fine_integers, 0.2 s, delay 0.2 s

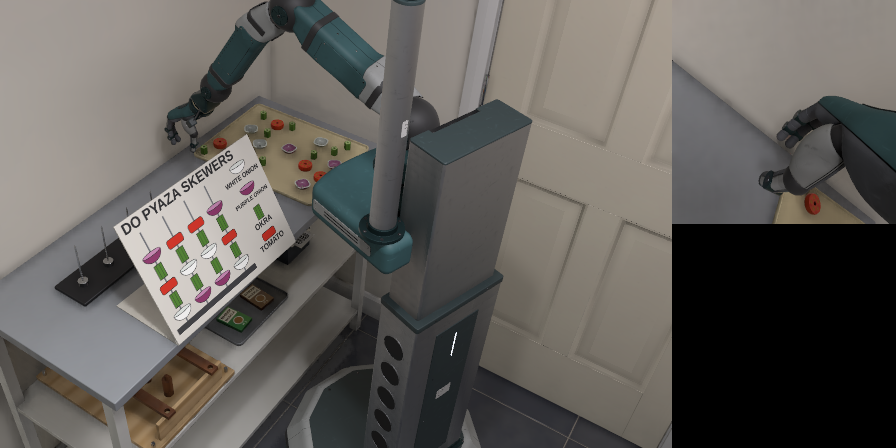R 670 196 125, -1 0 -100, 96 28 -1, 46, tips 15 16 124, 21 78 126, 4 77 125. Base. Camera -851 987 1345, 56 -50 -66, -63 -78 5
67039,19597,12547,-18823,-25068,70,4628,1550,1631,12449,2131,7770,12574,431,7748,12516,0,0,0

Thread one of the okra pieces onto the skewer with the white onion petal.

72550,11893,8242,-20456,-23821,-40,4670,1544,1568,12450,2127,7820,12568,434,7735,12516,6,0,-2
